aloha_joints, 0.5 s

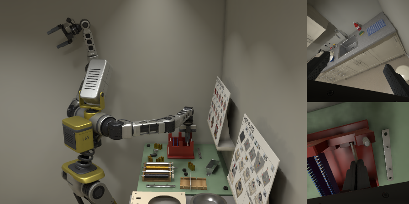R joints 88 29 -88 49 -91 90 -24, 596 -265 940, 0 1 -100, 70 -72 -1, 2. L joints 151 -9 12 41 15 105 120, -21 277 1624, -78 47 -42, 59 31 -75, 110. Torso joints 405. Base. Camera -906 -1544 1806, 65 70 -29, 73 -68 -1
[2.633, -0.153, 0.201, 0.715, 0.255, 1.831, 2.089, 1.00, 1.538, 0.507, -1.539, 0.863, -1.593, 1.562, -0.415, 0.02, 0.405, 0.000, 0.000, 0.000]

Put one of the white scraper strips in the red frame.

[2.633, -0.153, 0.201, 0.715, 0.255, 1.831, 2.089, 1.00, 1.537, 0.506, -1.540, 0.864, -1.594, 1.562, -0.415, 0.13, 0.405, 0.000, 0.000, 0.000]
